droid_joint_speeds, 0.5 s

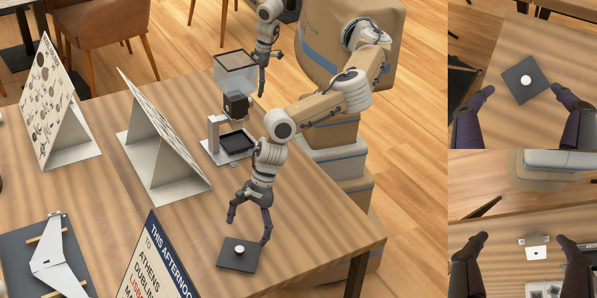R joints 106 1 -113 136 -72 -15 131, 260 -121 81, 19 0 -98, -1 100 0, 120, tips 0 -69 146, 0 68 146. L joints 106 58 -124 64 -55 2 -139, 494 605 102, 32 20 -93, 53 -85 1, 98, tips 0 58 146, 0 -57 146. Torso joints 440. Base. Camera 771 1553 1171, -18 -76 -63, -97 24 -1

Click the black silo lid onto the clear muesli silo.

[0.00, 0.00, 0.00, 0.00, 0.00, 0.00, 0.00, 0.05, 0.000, 0.000, 0.000, 0.000, 0.000, 0.000, -0.17, -0.08, 0.01, -0.13, 0.14, 0.03, 0.01, 0.42, 0.000, -0.026, 0.000, 0.000, 0.027, 0.000, 0.000, 0.000, 0.000, 0.000]
